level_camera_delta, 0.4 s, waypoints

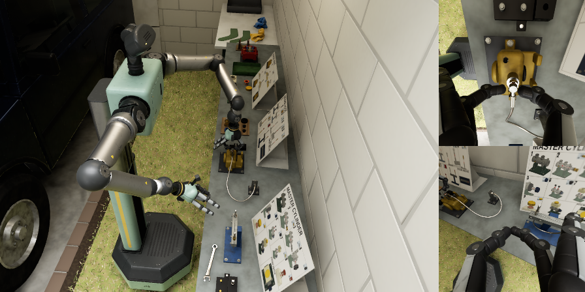R -21 1156 998, 75 58 32, 39 0 -92, 0, tips 0 -10 144, 23 93 137, 0 5 146, -23 91 138. L 112 1286 1463, 1 100 0, 99 -1 -13, 18, tips 0 19 129, 23 -102 130, 0 -17 131, -23 -102 130. Base. Camera 1398, 2 65 76, 100 -3 0

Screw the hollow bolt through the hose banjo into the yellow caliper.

R500500500t500501499i500503497m500497498r500500500 L499500498499400500501t500500500i500501500m500500500r500500500 B500500500
